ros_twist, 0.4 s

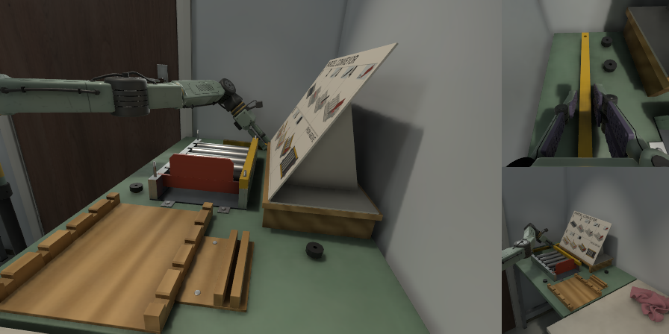R 891 480 24, 70 0 -71, 0 -100 0, 28. Base. Camera 932 -431 268, -10 93 -36, 99 13 7

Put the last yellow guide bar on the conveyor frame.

twist: {linear: {x: 0.000, y: 0.000, z: -0.001}, angular: {x: 0.00, y: 0.00, z: 0.00}}
gripper: {position: 0.008}
cmd_vel: {linear: {x: 0.000, y: 0.000}, angular: {z: 0.000}}
